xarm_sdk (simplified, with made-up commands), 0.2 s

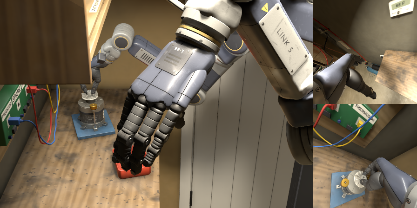R 441 -555 1004, 4 -4 -100, 68 -73 5, 2, tips 14 37 124, 16 63 126, 6 44 65, -10 41 57, -22 41 52. L 627 279 1352, 4 -9 -100, -93 -36 -1, 96, tips 15 12 123, 21 -106 124, 4 -106 125, -13 -107 122, -28 -104 102. Base. Camera 851 721 1678, -40 -78 -48, -89 46 0
right.set_servo_cartesian([440.8, -555.2, 1004.3, 177.1, -0.1, 43.3])
right.set_gripper_position(16)
right.move_thumb(14.2, 36.6, 124.3)
right.move_index(15.6, 62.9, 126.1)
right.move_middle(6.3, 44.0, 64.8)
right.move_ring(-9.8, 40.7, 57.4)
right.move_little(-21.6, 40.5, 52.3)
left.set_servo_cartesian([627.0, 278.9, 1352.4, -179.6, -5.4, -68.8])
left.set_gripper_position(850)
left.move_thumb(15.1, 12.0, 123.1)
left.move_index(21.1, -105.6, 124.2)
left.move_middle(4.0, -106.2, 125.3)
left.move_ring(-12.5, -106.9, 121.5)
left.move_little(-28.1, -104.4, 102.2)
base.move(0.0, 0.0, 0.0)

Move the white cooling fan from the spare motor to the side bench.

right.set_servo_cartesian([441.6, -556.9, 1011.3, 177.1, 0.0, 43.2])
right.set_gripper_position(0)
right.move_thumb(21.2, 71.6, 106.3)
right.move_index(23.6, 22.9, 106.1)
right.move_middle(6.3, 45.0, 62.8)
right.move_ring(-9.8, 41.0, 56.6)
right.move_little(-21.4, 40.9, 51.1)
left.set_servo_cartesian([627.1, 278.5, 1352.5, -179.6, -5.4, -68.8])
base.move(0.0, -0.1, 0.0)
